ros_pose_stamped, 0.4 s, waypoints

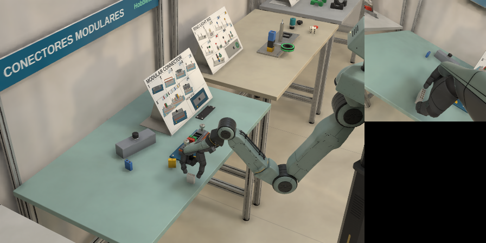R 453 449 56, -8 16 -98, 90 44 0, 27, tips 20 23 149, 20 86 151, 8 52 89, -13 48 79. Base. Camera -816 1360 1335, 69 -47 -55, -57 -82 -1
pose: {position: {x: 0.4533, y: 0.4491, z: 0.0556}, orientation: {x: -0.526, y: -0.846, z: -0.045, w: 0.075}}
gripper: {position: 0.0266}
thumb: {thumb_x: 0.0196, thumb_y: 0.0234, thumb_z: 0.1490}
index: {index_x: 0.0198, index_y: 0.0858, index_z: 0.1507}
middle: {middle_x: 0.0083, middle_y: 0.0524, middle_z: 0.0892}
ring: {ring_x: -0.0133, ring_y: 0.0483, ring_z: 0.0795}
base: {forward: 0.0000, left: 0.0000, turn_left: 0.000}

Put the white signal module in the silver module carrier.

pose: {position: {x: 0.4538, y: 0.4490, z: 0.0435}, orientation: {x: -0.527, y: -0.846, z: -0.047, w: 0.075}}
gripper: {position: 0.0033}
thumb: {thumb_x: 0.0196, thumb_y: 0.0311, thumb_z: 0.1490}
index: {index_x: 0.0216, index_y: 0.0725, index_z: 0.1507}
middle: {middle_x: 0.0083, middle_y: 0.0520, middle_z: 0.0886}
ring: {ring_x: -0.0133, ring_y: 0.0486, ring_z: 0.0789}
